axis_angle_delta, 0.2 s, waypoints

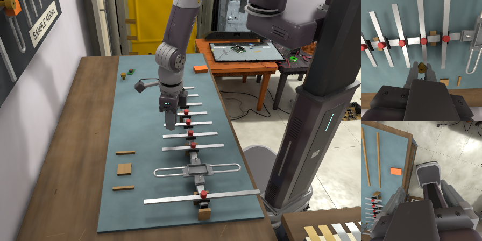R 343 67 260, 0 0 -100, 0 -100 0, 94. L -25 603 110, 1 -1 -100, -74 67 -2, 21. Base. Camera -612 948 667, 65 -42 -63, -53 -85 2

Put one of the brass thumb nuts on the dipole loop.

right position: 0.0 0.0 0.0
left position: -6.5 0.9 0.2; rotation: -0.01 0.06 1.00 20.0; gripper: 0.0
base: 0.0 0.0 0.0
